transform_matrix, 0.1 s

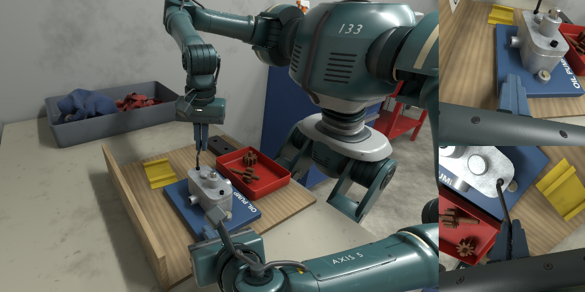R 416 -78 113, 0 -3 -100, 77 -64 2, 4. L 511 113 42, -18 -88 -44, -98 21 -2, 0. Base. Camera 676 396 432, -47 -72 -51, -84 55 1
right matrix: 0.635 0.772 0.000 0.416 0.772 -0.635 -0.027 -0.078 -0.020 0.017 -1.000 0.113; gripper: 0.004
left matrix: -0.104 -0.979 -0.178 0.511 -0.426 0.206 -0.881 0.113 0.899 -0.016 -0.438 0.042; gripper: 0.000
base: 0.000 0.000 0.000

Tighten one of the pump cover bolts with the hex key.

right matrix: 0.765 0.644 -0.005 0.410 0.643 -0.765 -0.026 -0.069 -0.020 0.017 -1.000 0.112; gripper: 0.000
left matrix: -0.095 -0.979 -0.182 0.508 -0.462 0.206 -0.863 0.115 0.882 0.002 -0.472 0.024
